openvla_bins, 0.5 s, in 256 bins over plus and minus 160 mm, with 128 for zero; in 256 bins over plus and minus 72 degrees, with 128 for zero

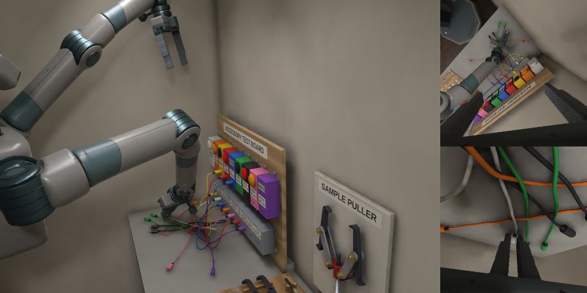R -225 279 1554, -39 54 74, -79 23 -57, 13. L -157 -304 1365, 28 94 21, 28 -29 92, 128. Base. Camera 1572, -6 -96 -28

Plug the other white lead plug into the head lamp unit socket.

148 79 112 129 142 133 0 128 128 128 128 128 128 255 128 128 128
